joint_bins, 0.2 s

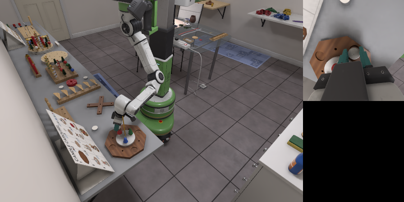R joints -89 36 84 91 -49 -89 68, 721 155 817, 11 -24 -97, -91 -41 0, 36. Torso joints 516. Base. Camera 1267 751 1718, -64 -39 -66, -53 85 1

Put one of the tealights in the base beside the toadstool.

128 128 128 127 128 129 129 0 128 128 128 128
